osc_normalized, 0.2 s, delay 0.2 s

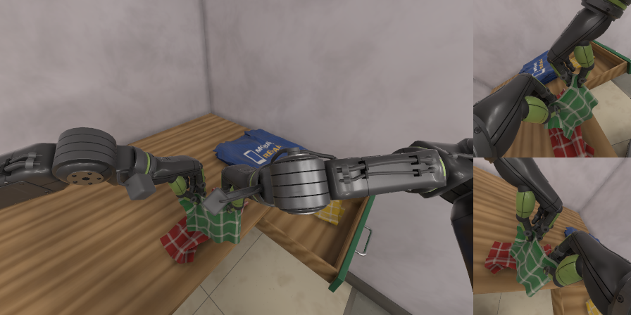R 389 26 966, 10 21 -97, 90 40 18, 0, tips 16 33 123, 22 49 125, 5 46 125, -12 47 121, -28 49 109. L 398 96 975, 4 -22 -97, -76 63 -17, 0, tips 17 -39 125, 22 -53 127, 4 -49 126, -12 -47 122, -28 -49 109. Base. Head 0 36. Camera 117 9 1296, 80 0 -59, 0 -100 1

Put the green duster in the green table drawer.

[0.000, 0.000, 0.000, 0.000, 0.000, 0.000, 1.00, 0.000, 0.000, 0.000, 0.000, 0.000, 0.000, 0.000, 0.000, 0.000, 0.000, 0.000, 0.000, 0.000, 0.000, 0.000, -0.002, -0.001, 0.001, 0.000, 0.000, 0.000, 1.00, 0.000, 0.000, 0.000, 0.000, 0.000, 0.000, 0.000, 0.000, 0.000, 0.000, 0.000, 0.000, 0.000, 0.000, 0.000, 0.010, 0.027, -0.176, 0.000, 0.000]
